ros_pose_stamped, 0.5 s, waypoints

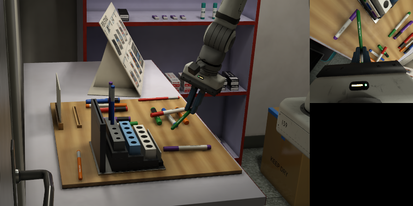R 398 -170 109, 23 -16 -96, 70 -66 28, 9. Base. Camera 865 1089 630, -26 -90 -36, -97 26 4
pose: {position: {x: 0.3983, y: -0.1702, z: 0.1090}, orientation: {x: 0.909, y: 0.393, z: 0.073, w: 0.122}}
gripper: {position: 0.0087}
base: {forward: 0.0000, left: 0.0000, turn_left: 0.000}

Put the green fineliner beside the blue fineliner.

pose: {position: {x: 0.4422, y: -0.1592, z: 0.1561}, orientation: {x: 0.757, y: 0.603, z: 0.027, w: 0.251}}
gripper: {position: 0.0000}
base: {forward: -0.0002, left: 0.0000, turn_left: 0.000}
